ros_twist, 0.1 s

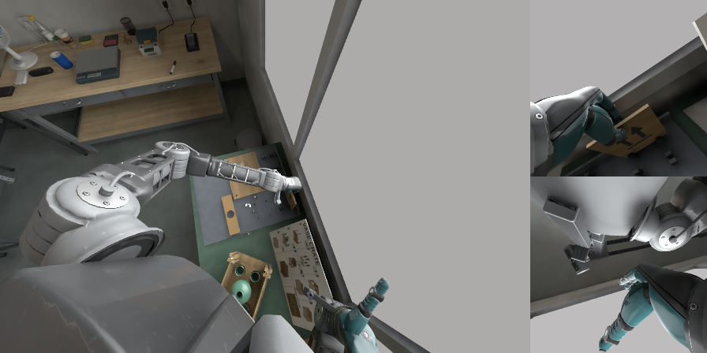R 255 -161 706, 67 20 72, -68 -23 70, 96, tips 15 -12 123, 21 106 124, 4 106 125, -13 107 122. L 466 124 169, 0 -1 -100, -88 47 -1, 1, tips 15 -37 124, 23 -53 125, 7 -53 125, -10 -41 58. Base. Head 45 69. Camera 200 39 1013, 26 26 -93, 71 -71 0

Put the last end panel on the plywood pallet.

right_twist: {linear: {x: 0.000, y: 0.000, z: 0.000}, angular: {x: 0.00, y: 0.00, z: 0.00}}
right_gripper: {position: 0.096}
right_thumb: {thumb_x: 0.000, thumb_y: 0.000, thumb_z: 0.000}
right_index: {index_x: 0.000, index_y: 0.000, index_z: 0.000}
right_middle: {middle_x: 0.000, middle_y: 0.000, middle_z: 0.000}
right_ring: {ring_x: 0.000, ring_y: 0.000, ring_z: 0.000}
left_twist: {linear: {x: -0.032, y: -0.008, z: 0.215}, angular: {x: 0.00, y: -0.02, z: -0.27}}
left_gripper: {position: 0.000}
left_thumb: {thumb_x: 0.000, thumb_y: 0.000, thumb_z: 0.000}
left_index: {index_x: 0.000, index_y: 0.000, index_z: 0.000}
left_middle: {middle_x: 0.000, middle_y: 0.000, middle_z: 0.000}
left_ring: {ring_x: 0.000, ring_y: 0.000, ring_z: 0.000}
cmd_vel: {linear: {x: 0.000, y: 0.000}, angular: {z: 0.00}}
head: {pan: 0.00, tilt: 0.00}
